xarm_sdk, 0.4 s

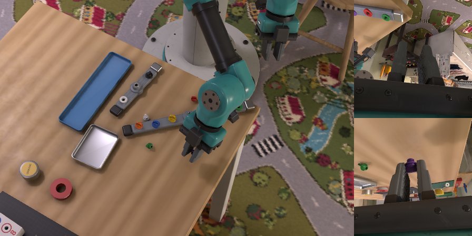R 853 30 56, 37 -26 -89, 56 83 -1, 15. L 583 200 140, 44 -1 -90, -22 97 -12, 20. Camera 1473 47 1301, -50 -5 -87, -13 99 2
right.set_servo_cartesian([853.4, 30.5, 56.0, -179.3, 26.7, 146.0])
right.set_gripper_position(136)
left.set_servo_cartesian([583.3, 200.5, 139.5, -172.7, 24.8, -164.4])
left.set_gripper_position(183)

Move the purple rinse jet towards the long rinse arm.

right.set_servo_cartesian([823.9, 56.5, 37.0, -180.3, 30.0, 134.8])
right.set_gripper_position(86)
left.set_servo_cartesian([583.4, 200.6, 139.3, -172.6, 24.8, -164.4])
